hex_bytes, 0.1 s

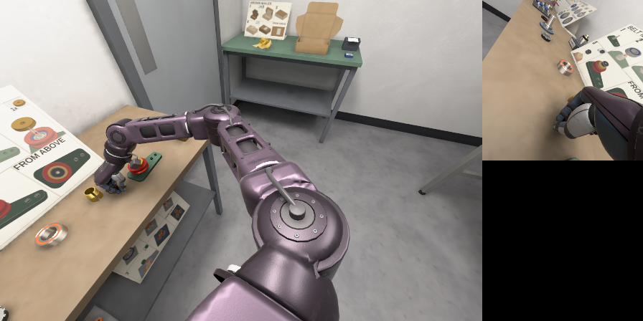R -380 464 296, 0 100 0, -85 0 -53, 0, tips 13 32 104, 14 46 106, 5 36 62, -8 34 56, -18 33 50. Base. Camera 479, 0 74 67, 100 0 0

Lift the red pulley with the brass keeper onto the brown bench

80C80378E800800800E7080076D8007F78987FC800800800800800800800800800800800800
